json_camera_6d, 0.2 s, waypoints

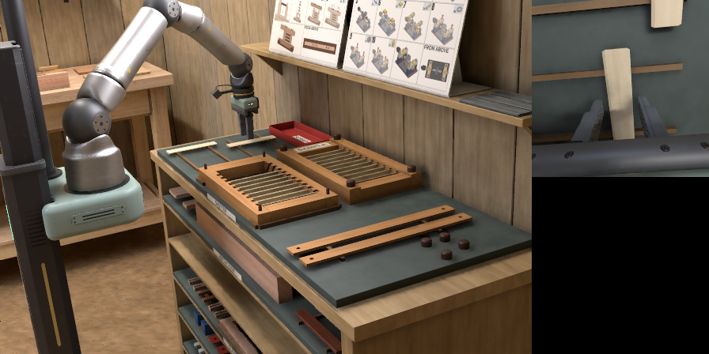R -61 -139 2196, 8 94 33, -42 -27 87, 44. Base. Camera 640, -8 -94 -33
{"arm": {"position": [-0.061, -0.139, 2.196], "rotation": [-0.904, 0.210, -0.373, -0.420, -0.268, 0.867], "gripper": 0.044}, "base": [0.000, 0.000, 0.000]}

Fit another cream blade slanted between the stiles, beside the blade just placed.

{"arm": {"position": [-0.059, -0.124, 2.201], "rotation": [-0.904, 0.209, -0.373, -0.420, -0.268, 0.867], "gripper": 0.044}, "base": [0.000, 0.000, 0.000]}
